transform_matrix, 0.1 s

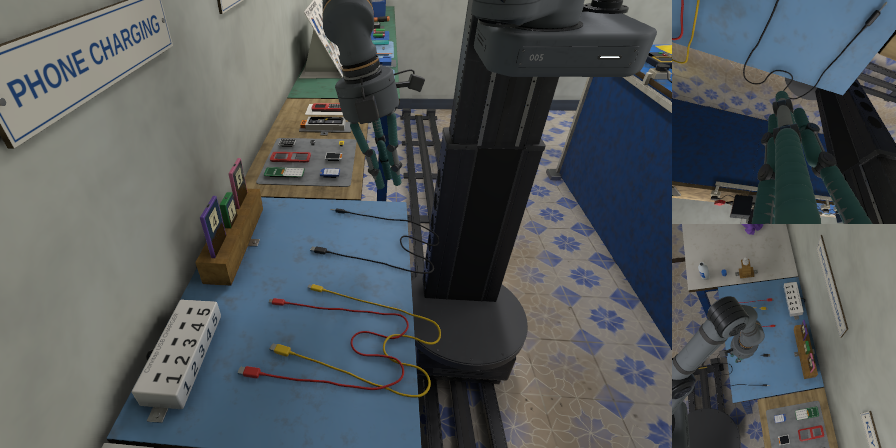R 309 -296 172, 3 25 -97, -49 -84 -24, 22. Base. Camera 996 -315 588, -79 -10 -61, -10 99 -3
matrix: 0.873 -0.487 0.031 0.309 -0.478 -0.841 0.254 -0.296 -0.098 -0.236 -0.967 0.172; gripper: 0.022
base: 0.000 0.000 0.000

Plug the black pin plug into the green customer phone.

matrix: 0.859 -0.510 0.031 0.265 -0.509 -0.848 0.147 -0.326 -0.049 -0.142 -0.989 0.145
